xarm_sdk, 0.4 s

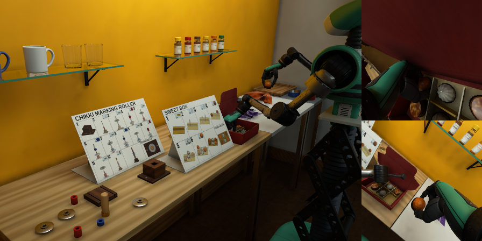R 436 -140 300, 2 12 -99, 98 20 5, 20, tips 16 22 124, 15 69 126, 6 45 63, -11 43 56, -22 42 51. L 540 117 33, -3 2 -100, -67 -74 1, 25, tips 15 -20 124, 15 -74 125, 6 -45 63, -10 -43 56, -22 -42 51. Base. Camera -255 1602 660, 58 -75 -32, -78 -62 3
right.set_servo_cartesian([436.2, -139.7, 299.6, 177.3, -6.7, 102.0])
right.set_gripper_position(175)
right.move_thumb(15.6, 22.3, 124.3)
right.move_index(15.3, 69.1, 125.5)
right.move_middle(6.4, 45.1, 62.6)
right.move_ring(-10.6, 42.9, 55.8)
right.move_little(-22.2, 42.1, 51.0)
left.set_servo_cartesian([539.9, 117.0, 33.3, 179.7, 1.8, -42.1])
left.set_gripper_position(218)
left.move_thumb(15.0, -19.6, 124.4)
left.move_index(15.2, -73.9, 125.1)
left.move_middle(6.2, -44.5, 62.9)
left.move_ring(-10.1, -43.0, 55.9)
left.move_little(-21.8, -41.6, 51.5)
base.move(0.0, 0.0, 0.0)

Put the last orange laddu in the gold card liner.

right.set_servo_cartesian([445.7, -114.9, 260.7, 177.2, -7.4, 108.8])
right.set_gripper_position(42)
right.move_thumb(16.4, 37.5, 121.2)
right.move_index(17.2, 53.7, 121.7)
right.move_middle(6.4, 45.1, 62.5)
right.move_ring(-10.8, 43.1, 55.4)
right.move_little(-21.7, 41.9, 51.4)
left.set_servo_cartesian([539.9, 116.7, 66.5, 179.7, 1.8, -42.1])
left.set_gripper_position(232)
left.move_thumb(15.1, -17.9, 124.4)
left.move_index(15.2, -75.4, 125.1)
left.move_middle(6.3, -43.5, 67.9)
left.move_ring(-10.0, -42.3, 59.3)
left.move_little(-21.9, -40.6, 53.6)
base.move(0.1, -0.1, 0.0)
